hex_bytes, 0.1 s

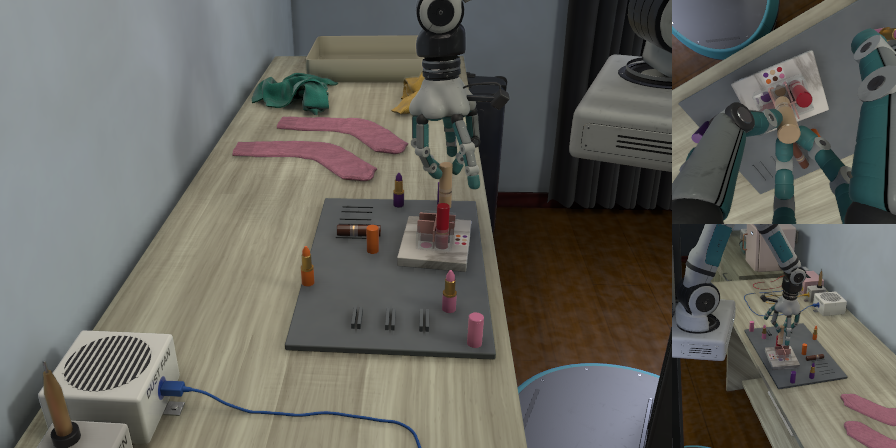R 163 491 1076, 5 99 -13, -100 5 -5, 16, tips 0 -16 147, 90 -29 144, 11 14 147, -8 11 145, -91 -29 145. Camera 1435, -2 48 88, 100 3 0

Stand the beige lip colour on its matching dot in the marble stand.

7F380185D800800800FFB800800800800800800800800800800800800800800800
